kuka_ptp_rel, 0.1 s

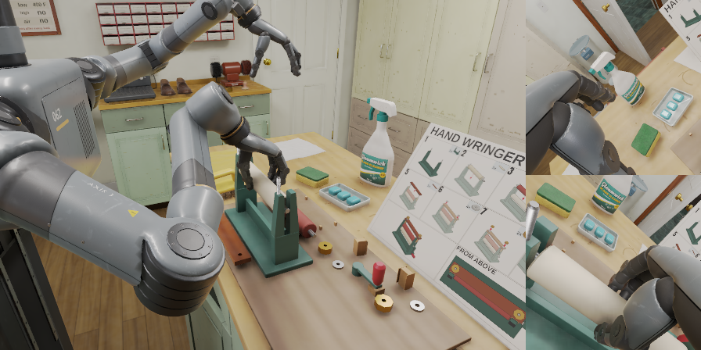R joints 53 36 -59 127 32 -96 71, 485 30 155, 0 -1 -100, 97 24 0, 35, tips 17 21 124, 26 72 124, 6 72 125, -15 72 121. L joints 62 80 -30 118 77 -89 50, 569 252 367, 0 0 -100, -100 0 0, 96, tips 17 13 122, 29 -106 123, 6 -107 125, -18 -107 121. Torso joints 694. Base. Camera 365 -676 503, 16 89 -42, 98 -18 -2

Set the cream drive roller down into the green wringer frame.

R: PTP_REL {A1 -0.80, A2 0.15, A3 -1.19, A4 -0.65, A5 -1.33, A6 1.39, A7 0.15}
R: GRIP(20.0)
L: PTP_REL {A1 0.13, A2 -0.05, A3 0.00, A4 -0.10, A5 0.05, A6 -0.10, A7 -0.05}
SET_torso({t1 -0.8})
